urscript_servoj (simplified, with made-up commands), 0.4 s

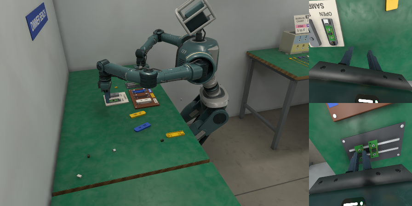R joints 96 46 -105 115 -91 79 -37, 406 -175 829, 1 0 -100, 96 26 1, 12. L joints 94 33 -92 70 -87 91 -140, 573 222 893, 0 0 -100, -8 100 0, 43. Torso joints 300. Base. Camera 248 1426 1560, 4 -86 -50, -100 -3 -2
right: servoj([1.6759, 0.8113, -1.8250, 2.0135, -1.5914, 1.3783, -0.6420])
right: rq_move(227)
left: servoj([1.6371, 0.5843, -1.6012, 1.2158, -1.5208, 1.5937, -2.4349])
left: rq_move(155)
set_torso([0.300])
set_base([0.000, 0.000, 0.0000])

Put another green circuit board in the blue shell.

right: servoj([1.7208, 0.7615, -1.7724, 2.0066, -1.5232, 1.4345, -0.7717])
right: rq_move(239)
left: servoj([1.6368, 0.5844, -1.6012, 1.2150, -1.5207, 1.5934, -2.4358])
set_base([0.000, 0.000, -0.0002])
